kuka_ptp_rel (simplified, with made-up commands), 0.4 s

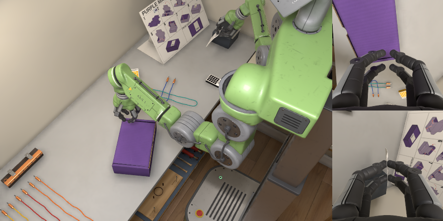R joints 54 -29 86 46 60 -104 -26, 439 -497 958, 53 5 -85, 84 10 53, 0, tips 18 -7 145, 18 5 146, -18 6 146, -18 -6 146. L joints -6 -3 60 50 52 -137 -107, 532 150 925, -1 0 -100, 97 25 -1, 8, tips 19 12 146, 18 -12 146, -18 -12 147, -18 12 147. Torso joints 763. Base. Camera -21 709 2043, 32 -49 -81, -84 -54 0

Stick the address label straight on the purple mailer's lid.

R: PTP_REL {A1 -20.29, A2 5.38, A3 -1.07, A4 -0.38, A5 -9.20, A6 -10.93, A7 22.69}
R: GRIP(0.3)
L: PTP_REL {A1 0.01, A2 -0.31, A3 0.44, A4 -0.69, A5 -0.76, A6 1.07, A7 -0.77}
L: GRIP(7.9)
SET_torso({t1 2.6})
